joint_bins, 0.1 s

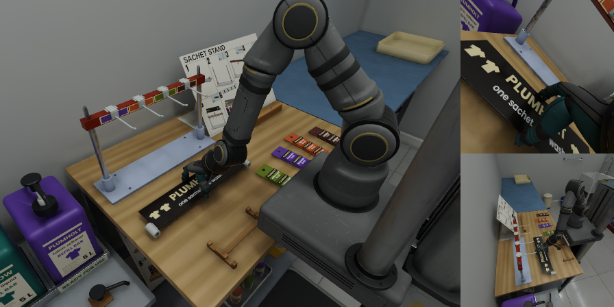R joints -22 35 11 133 47 -32 -22, 406 164 25, 3 0 -100, 100 1 3, 78, tips 13 -3 104, 18 88 104, 3 87 105. Torso joints 587. Base. Camera -43 551 628, 50 -59 -63, -74 -67 4

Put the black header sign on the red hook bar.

122 113 130 136 136 120 126 200 128 128 128 128 128 128 128 128 128 128 128 128 128
